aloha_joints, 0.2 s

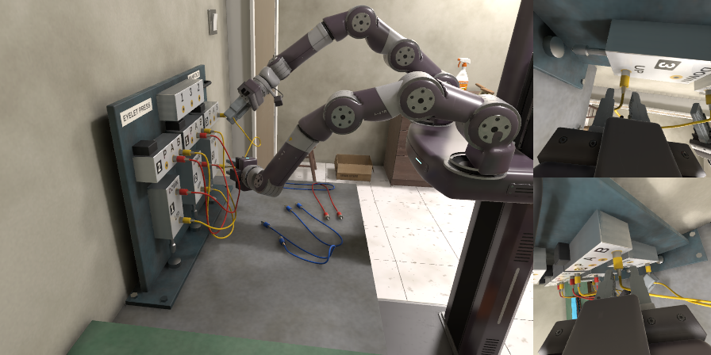R joints -2 51 -7 83 -102 -29 133, 696 -60 290, 62 50 -60, -1 -76 -65, 26. L joints -5 71 23 52 -54 -60 111, 690 -18 138, 64 -76 -14, 0 -18 98, 26. Torso joints 687. Base. Camera 430 1014 592, 13 -90 -42, -99 -14 0
[-0.079, 1.242, 0.395, 0.912, -0.950, -1.044, 1.933, 0.28, -0.034, 0.887, -0.127, 1.454, -1.773, -0.511, 2.323, 0.27, 0.687, 0.000, 0.000, 0.000]

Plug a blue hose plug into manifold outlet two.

[-0.048, 1.141, 0.472, 1.019, -0.952, -1.106, 1.857, 0.28, -0.015, 0.777, -0.100, 1.580, -1.702, -0.518, 2.228, 0.27, 0.687, 0.000, 0.000, 0.000]
